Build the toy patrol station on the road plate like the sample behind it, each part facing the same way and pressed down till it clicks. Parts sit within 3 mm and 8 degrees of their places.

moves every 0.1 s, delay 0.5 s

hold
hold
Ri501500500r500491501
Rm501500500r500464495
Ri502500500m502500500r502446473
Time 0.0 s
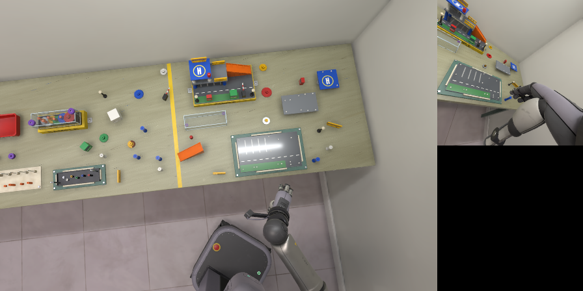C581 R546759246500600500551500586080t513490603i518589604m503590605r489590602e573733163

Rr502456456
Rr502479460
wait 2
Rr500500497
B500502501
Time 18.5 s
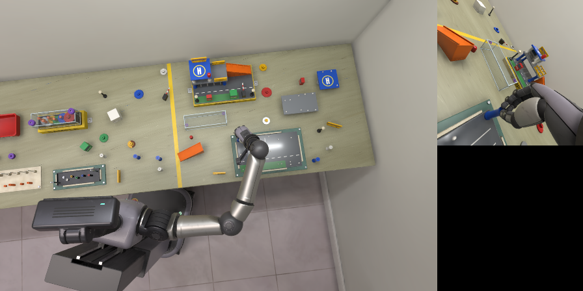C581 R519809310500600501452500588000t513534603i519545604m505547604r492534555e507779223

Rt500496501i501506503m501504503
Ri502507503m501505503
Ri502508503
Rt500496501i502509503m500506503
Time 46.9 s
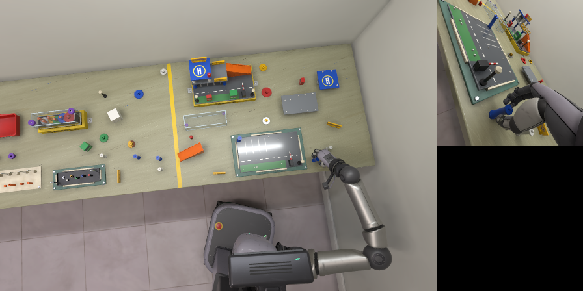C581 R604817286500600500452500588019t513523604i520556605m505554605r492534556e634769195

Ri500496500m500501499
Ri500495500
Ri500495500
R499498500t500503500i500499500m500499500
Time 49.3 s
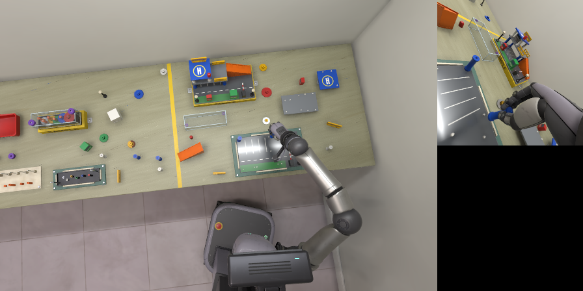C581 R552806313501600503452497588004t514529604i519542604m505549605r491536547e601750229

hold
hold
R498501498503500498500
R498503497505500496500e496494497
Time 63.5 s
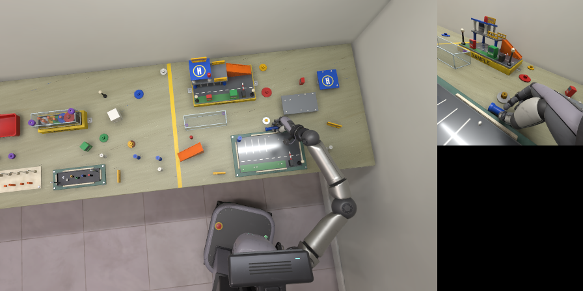C581 R558823324447585491483500598000t513530604i513548605m505536562r492534555e616786237

R498502499
hold
hold
R501500501
R502500503i500501501
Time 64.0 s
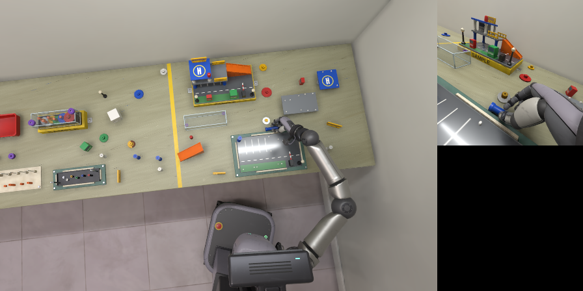C581 R558824324447585491483500598000t513530604i513548605m505536562r492534555e616787237

R504499505e498505502
R505499507e497507503
R505499507e496505504
R505499507t499500500
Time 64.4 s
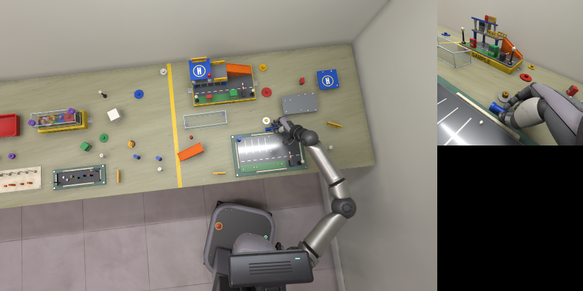C581 R557824324447585491483500599000t513530604i513548605m505536562r492534555e616787237

R503499505i500500499
R503499504
hold
hold
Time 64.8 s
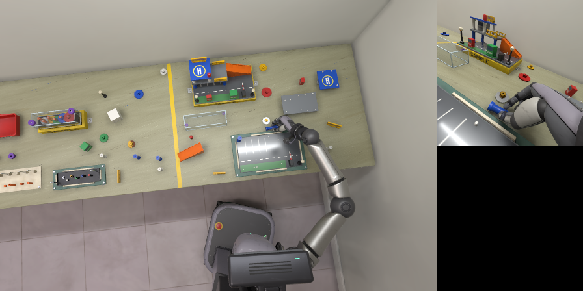C581 R559824326447585491483500598001t513530604i513550606m505536562r492534555e615789238

hold
hold
Rt500492500i499507500
hold
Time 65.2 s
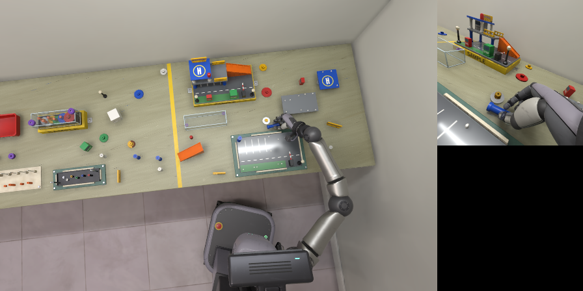C581 R561824328447584491483500598001t513530604i513549605m505536562r492534555e614789239

hold
hold
hold
hold
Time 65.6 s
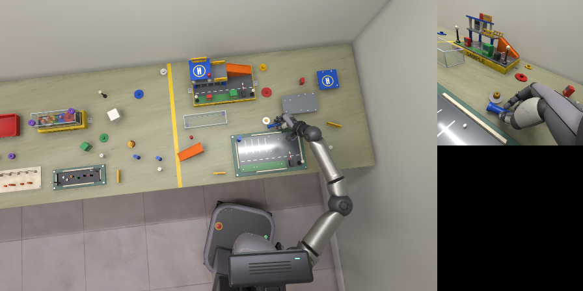C581 R561824328447585491483500598001t513529604i513549605m505536562r492534555e614789239

R498501499
R498503499
R498505499
R498505499
R498504499
hold
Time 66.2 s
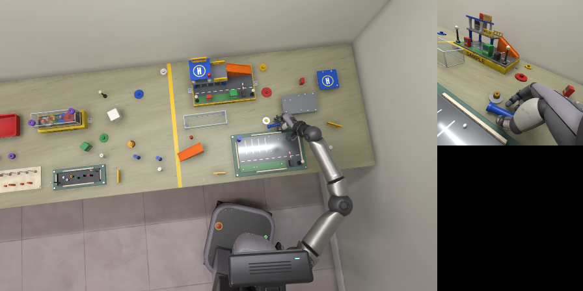C581 R561824328447585491483500598012t513522604i513556605m505536562r492534555e614789239

R498500499
Rt500504500i500497500
Ri500496500
Rt500504500
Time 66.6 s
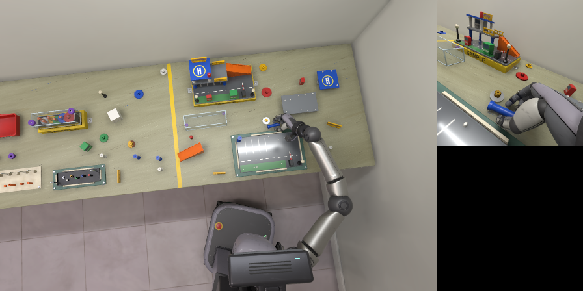C581 R560826328447585491483500598012t513522604i513556605m505536562r492534555e614790239

Rt500504500i501496500
Rt500504500i501496500
Rt499504500i500496500
Rt500502499i500498499
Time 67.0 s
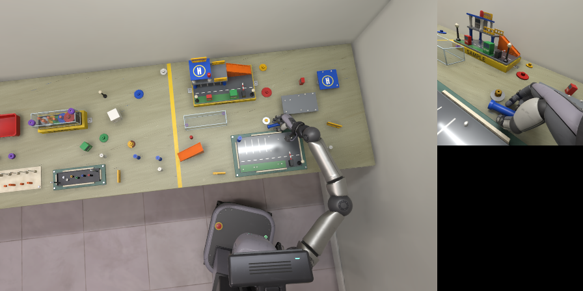C581 R560826328447584491483500598010t513523604i513556605m505536562r492534555e614790239

Rt500506498i501494498m500500498r500500498
Rm500500497
Rt501508498i501493498r500500497
Rm500500497
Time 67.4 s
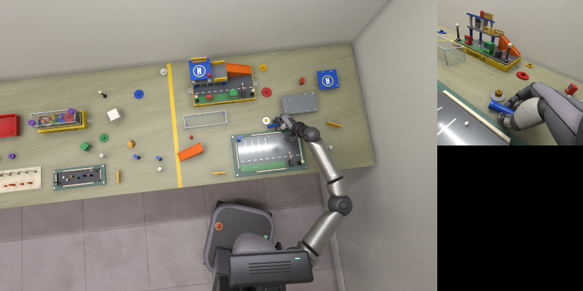C581 R560826328447585491483500598004t513527605i513552605m505536562r492534555e614790239

Rm500500497r500500498
Rr500500498
hold
R499497500t500506498m500500497r500500498
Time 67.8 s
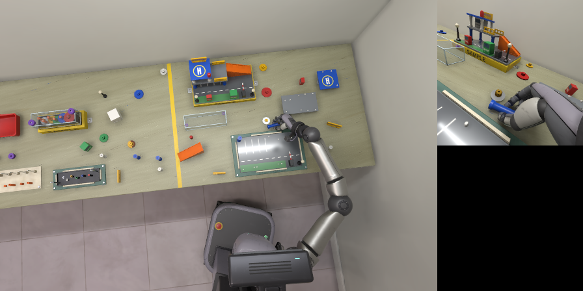C581 R560826328447585491483500598003t513528604i514551605m505537560r492534554e614790239

R499487500500500499500
R498475501501500496500
R497465504503500487500m500501499r500501499
R495461507505499477500
R493466510507499471500e473462509
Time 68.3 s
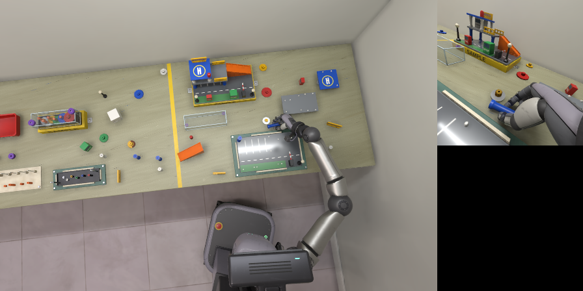C581 R560826328447585491483500598003t513528604i513551605m505537557r492534551e614790239

R493474511508500468500e470467509
R493483511509500467500e469472508
R493487511509500466500e467476508
R493491511509500467500
